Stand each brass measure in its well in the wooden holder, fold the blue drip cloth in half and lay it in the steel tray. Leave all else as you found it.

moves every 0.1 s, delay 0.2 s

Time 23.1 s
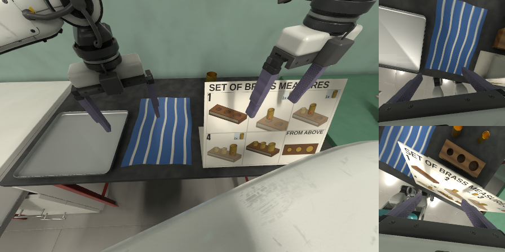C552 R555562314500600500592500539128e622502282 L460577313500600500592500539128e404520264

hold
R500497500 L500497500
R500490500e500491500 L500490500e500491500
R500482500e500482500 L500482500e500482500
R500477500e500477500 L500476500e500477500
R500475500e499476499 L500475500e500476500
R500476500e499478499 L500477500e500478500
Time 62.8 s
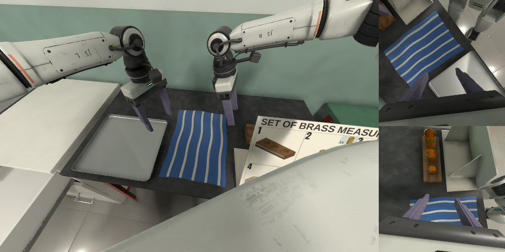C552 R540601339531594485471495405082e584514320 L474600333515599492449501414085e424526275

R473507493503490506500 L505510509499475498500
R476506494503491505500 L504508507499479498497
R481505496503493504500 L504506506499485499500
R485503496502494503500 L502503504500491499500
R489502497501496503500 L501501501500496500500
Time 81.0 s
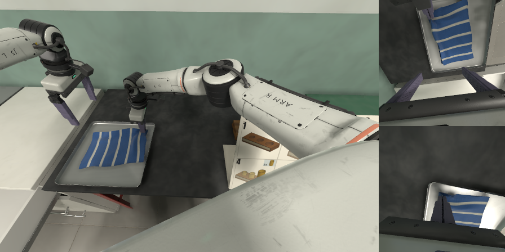C552 R444634347483599500503500400003e520545315 L396598344479598501497500400128e410525269

R500498506
R500497506500500500526
R500496505
R500495505
R500490507
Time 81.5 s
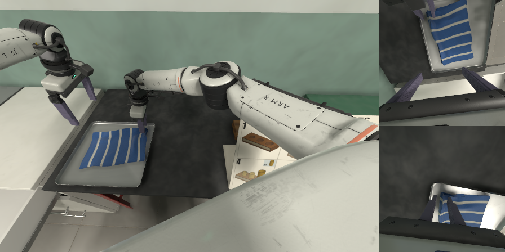C552 R444632349483599499503499400034e518546314 L396598344479598501497500400128e410525269

R500484506500500500513
R500479503500501500500
R499474498500501500534
R498465492500502500500
R498457486500502500540
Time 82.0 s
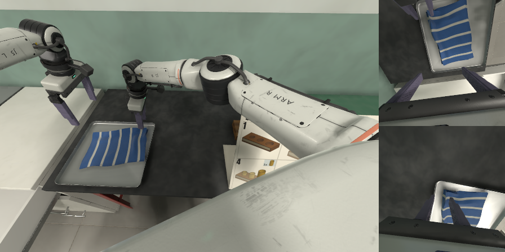C552 R444623351483598499502499400068e519541315 L396598344479598501497500400128e410525269

R498455485500502500533
R498457485500502500526
R498467488499502500500
R499478492
R499489496
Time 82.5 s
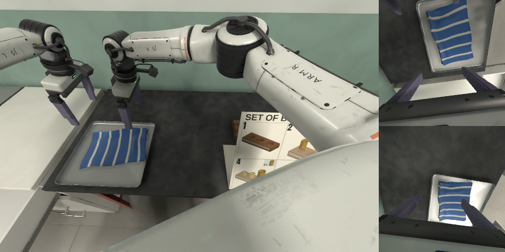C552 R443601344482598500498500400128e525526318 L396598344479598501497500400128e410525269

R499496498500500500500
hold
hold
R500501501
hold
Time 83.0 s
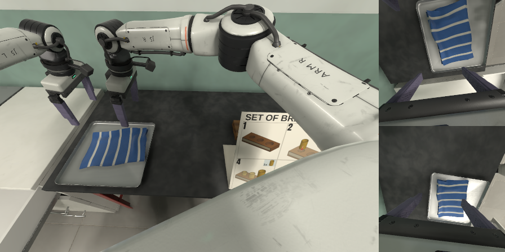C552 R443598343482598500498500400128e525524318 L396598344479598501497500400128e410525269

hold
hold
hold
hold
hold
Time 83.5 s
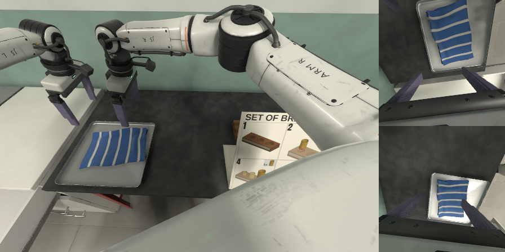C552 R443598343482598500498500400128e525525318 L396598344479598501497500400128e410525269

hold
hold
hold
hold
hold
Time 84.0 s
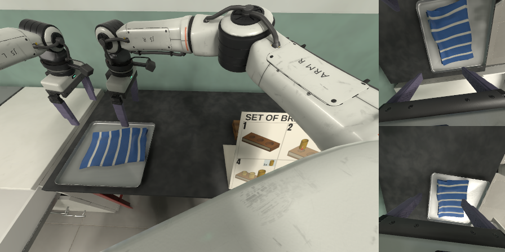C552 R443598343482598500498500400128e525525318 L396598344479598501497500400128e410525269

done
